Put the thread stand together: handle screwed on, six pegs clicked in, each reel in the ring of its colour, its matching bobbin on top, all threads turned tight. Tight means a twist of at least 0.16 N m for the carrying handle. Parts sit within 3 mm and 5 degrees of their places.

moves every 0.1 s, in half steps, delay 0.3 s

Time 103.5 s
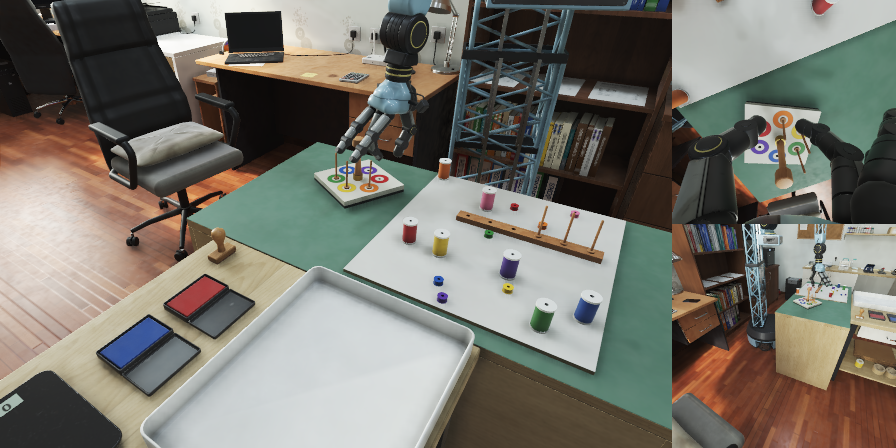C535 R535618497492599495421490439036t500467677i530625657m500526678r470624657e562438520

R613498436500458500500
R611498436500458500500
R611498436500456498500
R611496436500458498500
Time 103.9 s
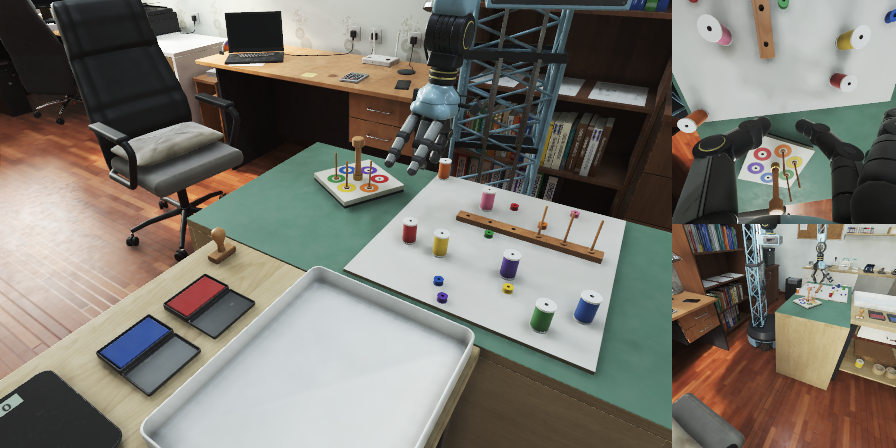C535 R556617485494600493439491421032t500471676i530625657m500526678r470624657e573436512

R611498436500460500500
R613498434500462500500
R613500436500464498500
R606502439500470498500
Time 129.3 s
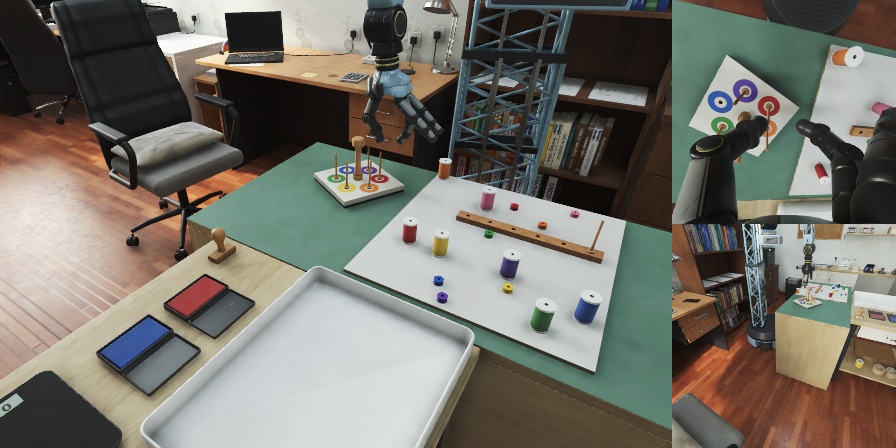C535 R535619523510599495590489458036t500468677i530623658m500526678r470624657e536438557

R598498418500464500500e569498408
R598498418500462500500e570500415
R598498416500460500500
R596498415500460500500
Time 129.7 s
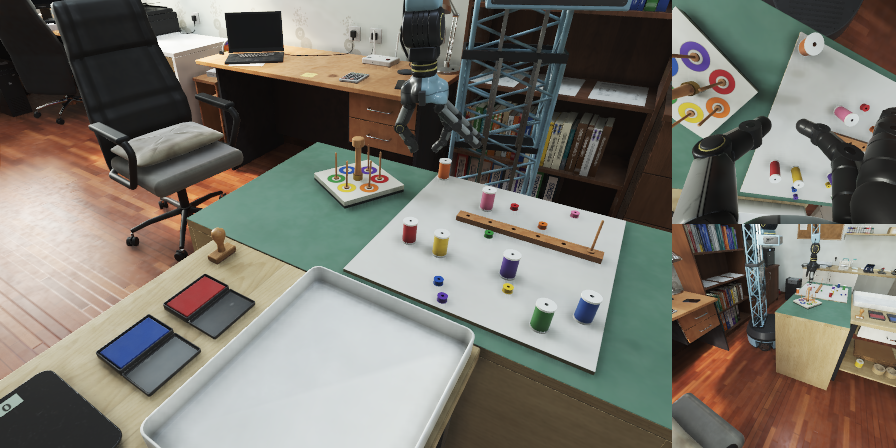C535 R558618503510599498598490484033t500471676i530623658m500527678r470624657e553436532

R596498417500460500500
R596498417500460500500
R598498418500460500500
R596498415498460502500
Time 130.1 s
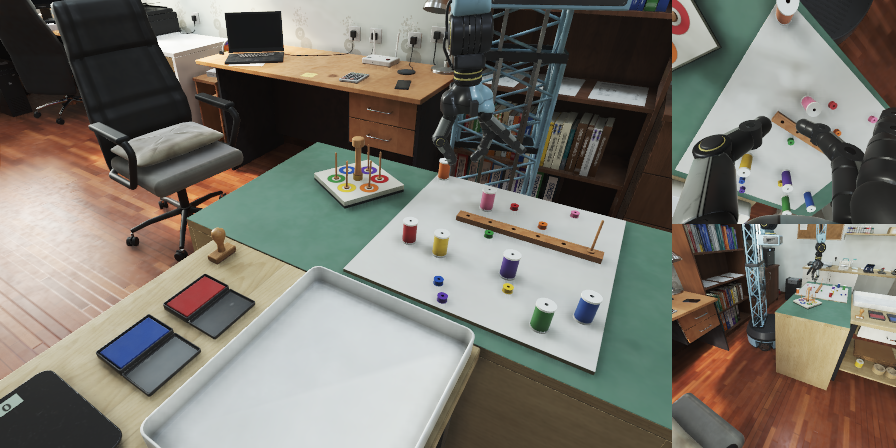C535 R579617485510599502599490513033t500471676i530623658m500527678r470624657e567437516

R596498417498460502500
R598498418500464500500
R598500418500466500500e559524455
R596500417500468500500e561526456
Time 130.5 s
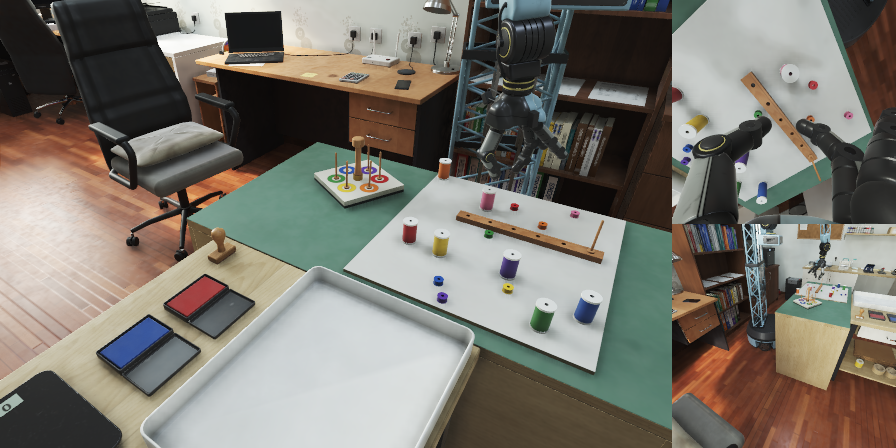C535 R597617470509600504592491538033t500471676i530623658m500527678r470624657e578439507

R598500418498470500500
R591504421498474500500
R584508427498480500500
R567516443500486500500
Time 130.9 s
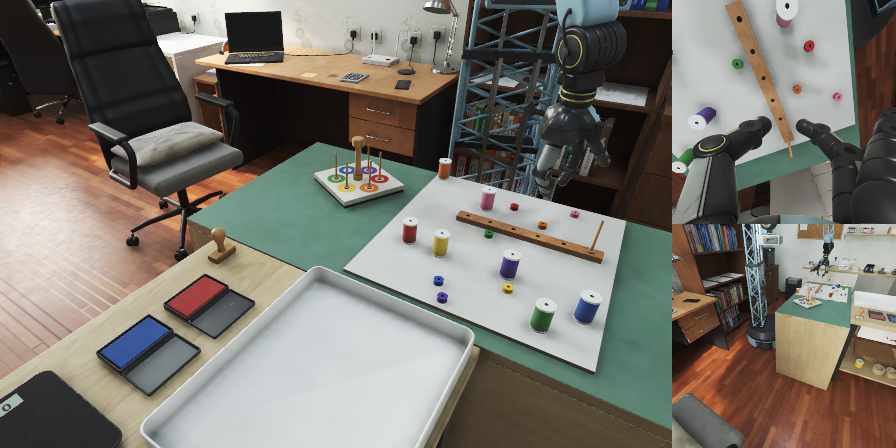C535 R618617453507600506579490560033t500471676i530623658m500527678r470624657e590444498

R550522460500492500500
R524526480498496500500
R505522495
R498512500
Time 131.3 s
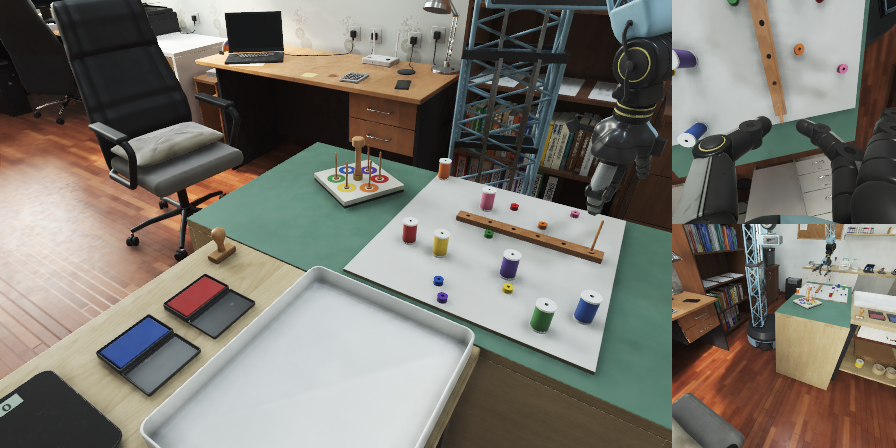C535 R636620438506600508570490571033t500471676i530623658m500527678r470624657e601454489

hold
hold
hold
hold
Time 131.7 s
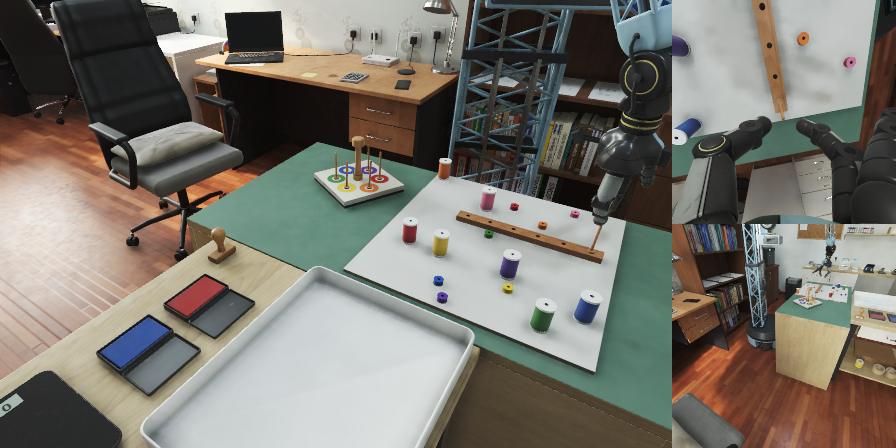C535 R636623437506600507570491571033t500471676i530623658m500527678r470624657e602456487

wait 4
R500512500t500504500m500496500
R502526500t500505500m500495500
R502538500t500505500m500495500
R502540498t500505500m500495500
R500532500t500505500m500495500
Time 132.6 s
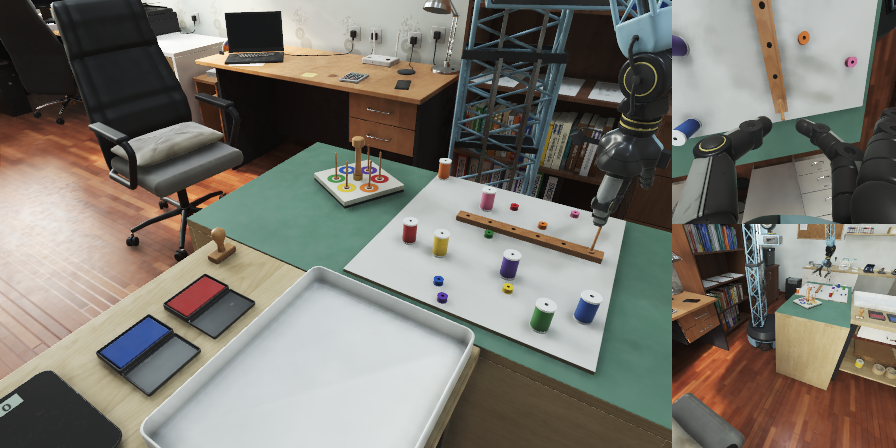C535 R636626437507600507570491571028t500473676i530623658m500524678r470624657e602459486

R498520500t500505500m500495500
Rt500505500m500495500
R500502502t500505500m500495500
Rt500505500m500495500
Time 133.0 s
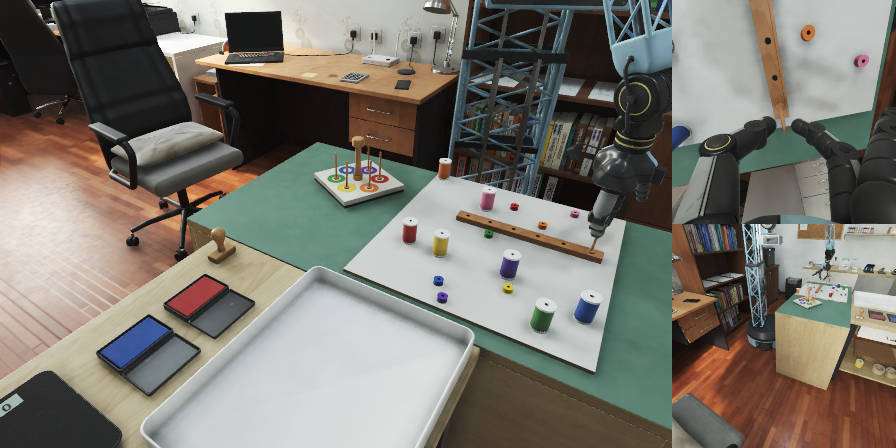C535 R637632437507600507570491571017t500479676i530623658m500519678r470624657e603464484

Rt500505500m500495500
Rt500505500m500495500
Rt500505500m500494500
Rt500501499m500498499
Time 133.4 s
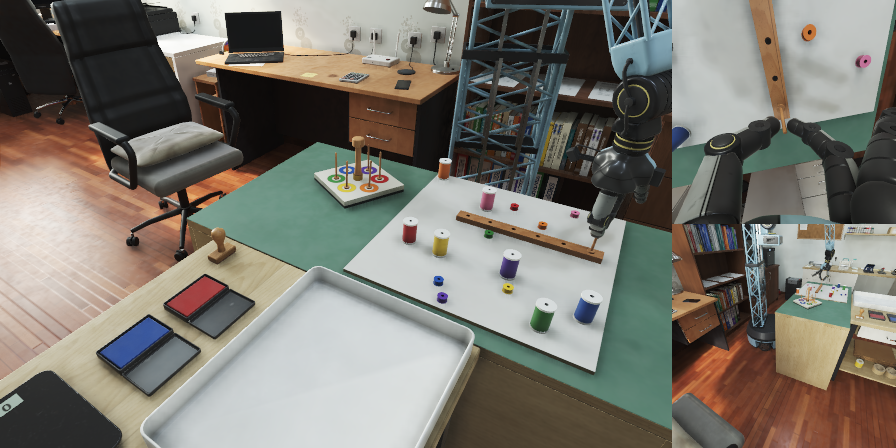C535 R637633437507600506570491571006t500484676i530623658m500513678r470624657e603464484

Rt500505498i500500499m500492496r500499501
Rt500509495i500496503m500485492r500495504
Rt500512494i500493506m500481490r500491508
R500496500i500493506m500482492
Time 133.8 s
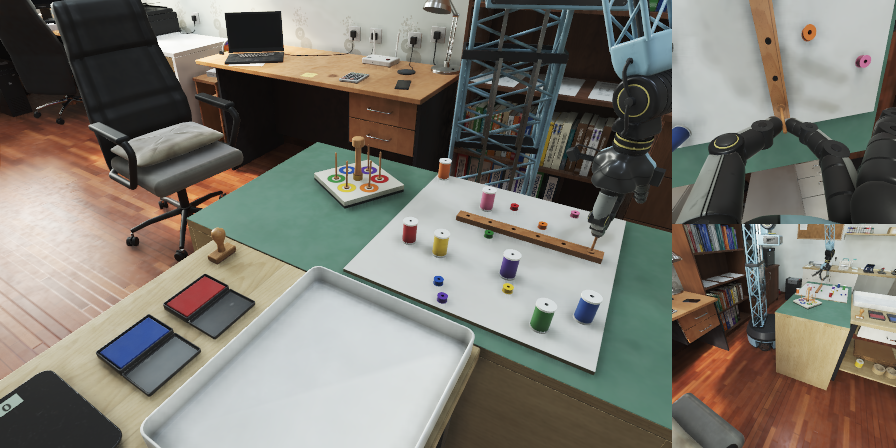C535 R637633437507600506570491571002t500486676i530623659m500511678r470624657e603464484

R500484500i500494504m500482492r500492506
R495468503i500495504r500492506
R470450521500502500500i500495503r500492506
R442442543i500494504r500492505
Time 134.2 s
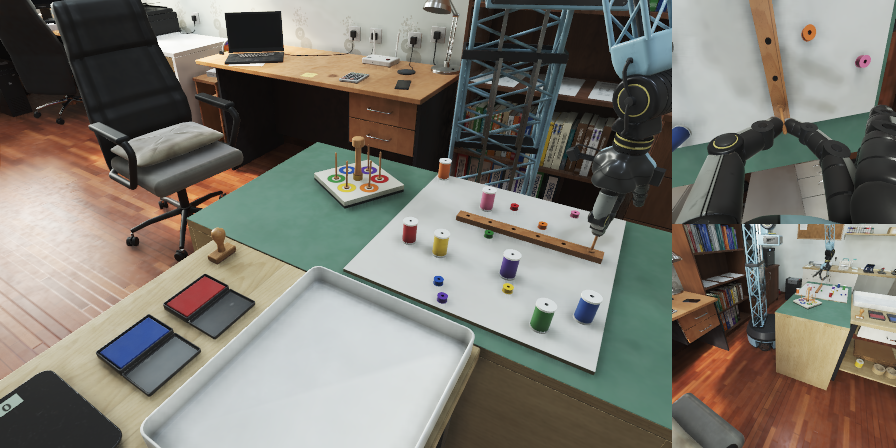C535 R637631437507600506570491571000t500487675i530613667m500510678r470615665e603463484

R418446563500504500500i500495503r500496503
R404454573i500495503
R399462576502506500500r500498501
R399466576502506498500i500497502r500501499
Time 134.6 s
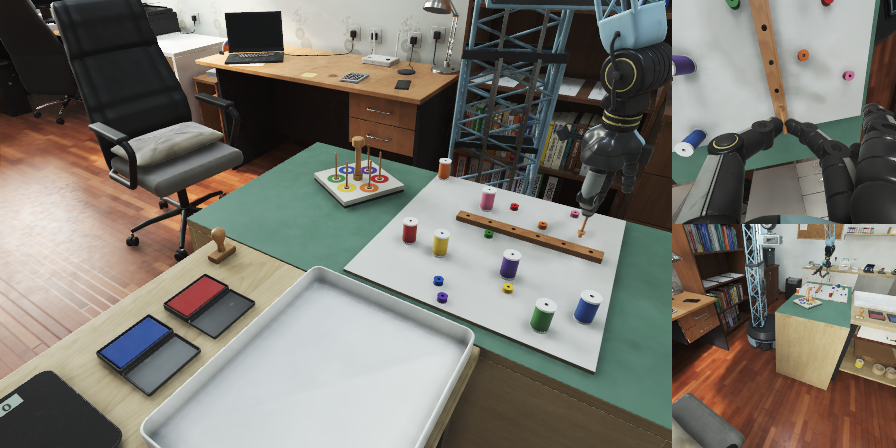C535 R628622443506600506571491570000t500487675i530607671m500510678r470607671e599454489

R399468578502506498500
R397468577502506500500
R397468575502508500500i500500499r500505497
R399468576502508500500
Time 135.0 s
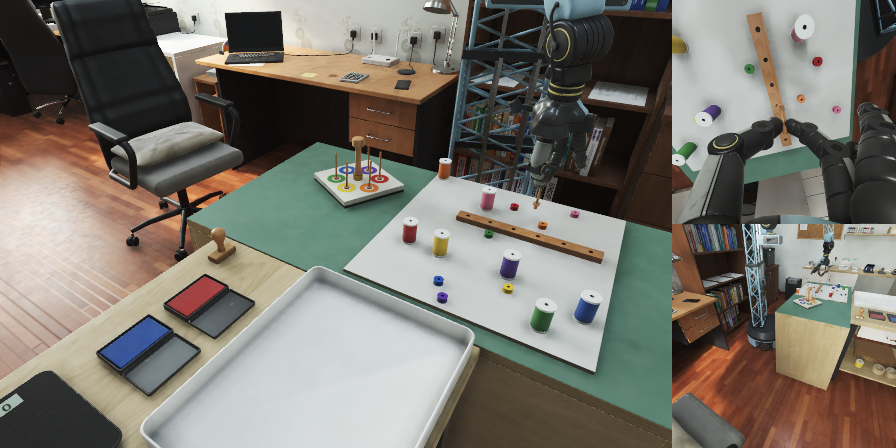C535 R607614459507600506573491567000t500487675i530603673m500510678r470603674e585442501

R399468578500508500500e444464576
R399468578500508500500i500496502e445466580
R399468576502508500500i500494503e445470584
R399468576502508500500e444474588
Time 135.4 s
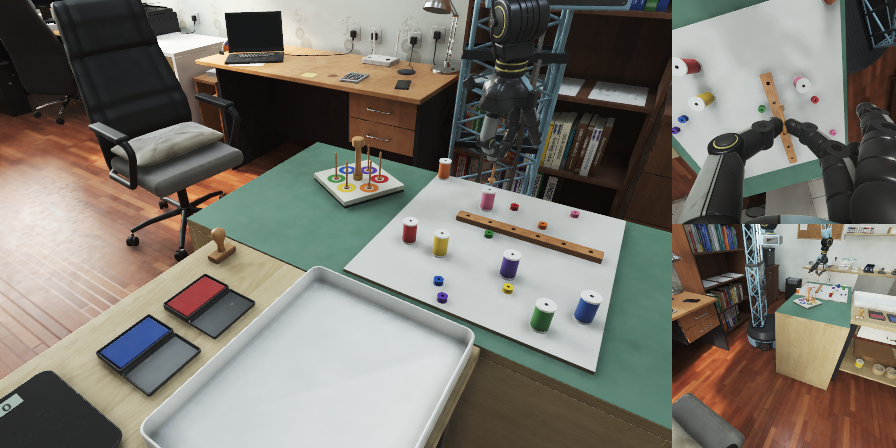C535 R585607475507600505577491563000t500487675i530602673m500510678r470606671e571434516

R397468575500508500500e448476590
R399468576500508500500i500497501e454476591
R399468576502508500500
R399468576502508500500
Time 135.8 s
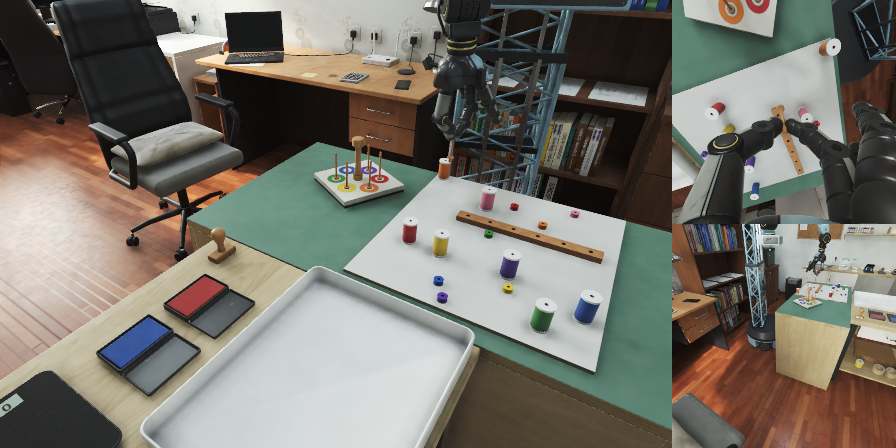C535 R564600491507600505581491559000t500487675i530597675m500510678r470607671e559427534

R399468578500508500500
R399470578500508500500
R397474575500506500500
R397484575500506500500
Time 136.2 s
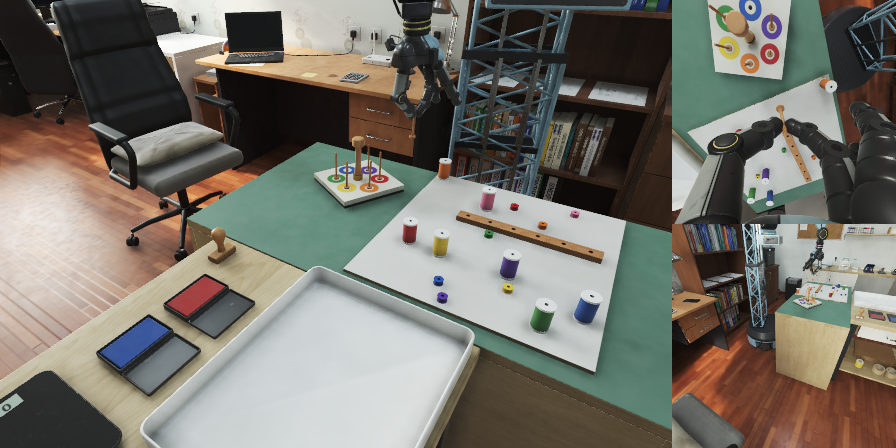C535 R539592510507600505584491553000t500487675i530594676m500510678r470608671e548421559

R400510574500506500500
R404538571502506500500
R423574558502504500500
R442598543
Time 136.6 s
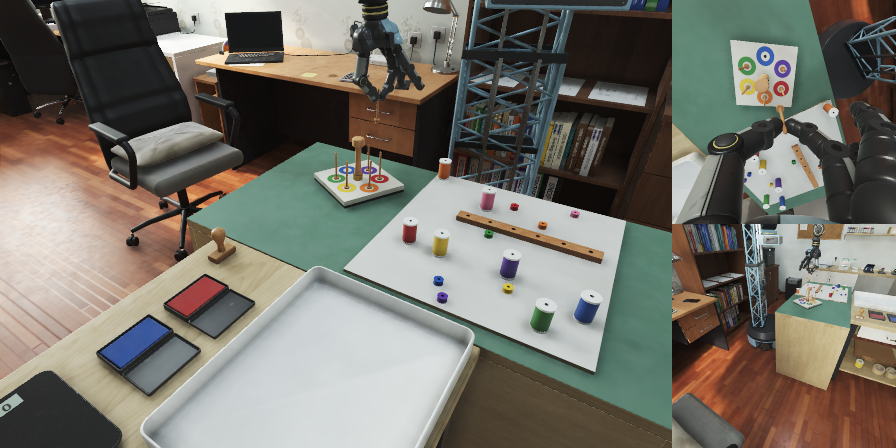C535 R518589526508600504586491550000t500487675i530594676m500510678r470608671e541423577

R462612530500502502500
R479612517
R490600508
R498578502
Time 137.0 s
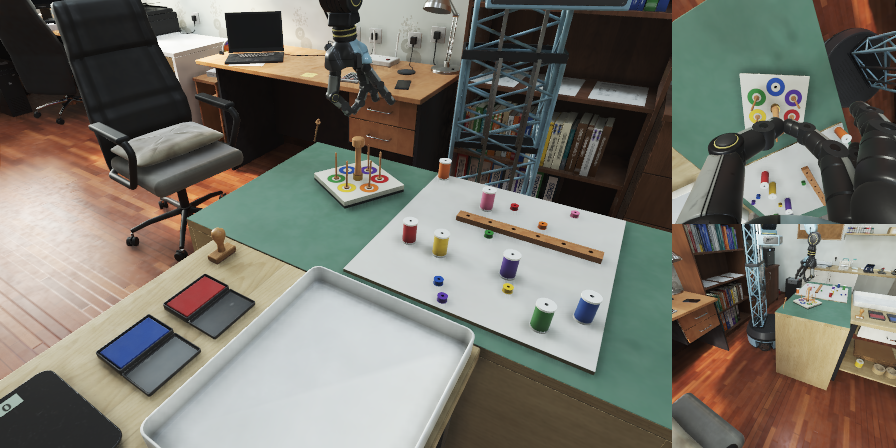C535 R504608536509600504587490548000t500489674i530594676m500507676r470608671e529439580

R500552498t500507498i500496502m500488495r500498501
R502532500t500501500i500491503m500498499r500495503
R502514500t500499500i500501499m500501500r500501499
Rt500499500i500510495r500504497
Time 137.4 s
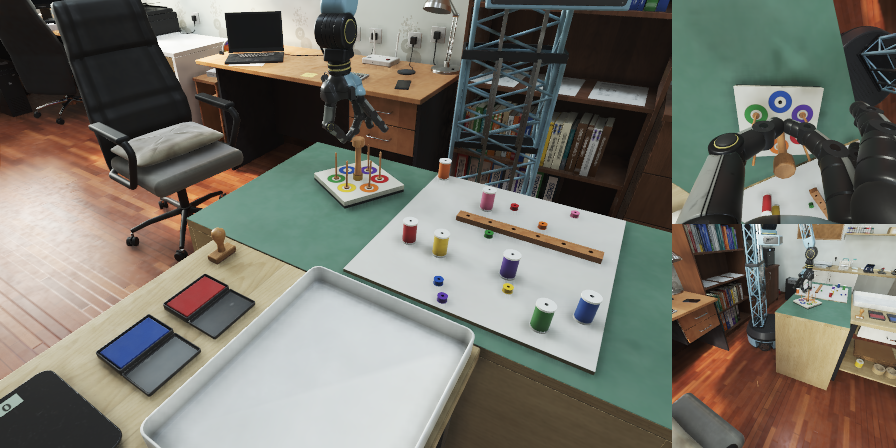C535 R503625537509600504588490547000t500489674i530594677m500507677r470607671e523452576

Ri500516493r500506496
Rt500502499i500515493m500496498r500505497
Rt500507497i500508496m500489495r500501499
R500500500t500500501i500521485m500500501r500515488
